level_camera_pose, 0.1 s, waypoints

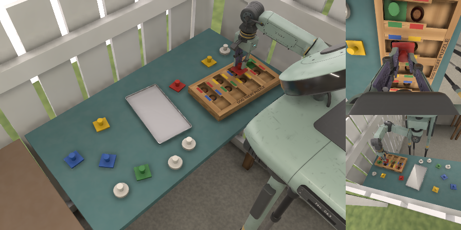R 294 889 1009, 0 100 1, 64 1 -76, 21. Base. Camera 996, 0 78 63, 100 0 0
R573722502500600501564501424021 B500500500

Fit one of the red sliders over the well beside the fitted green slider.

R592725500500600501567500425016 B501500500
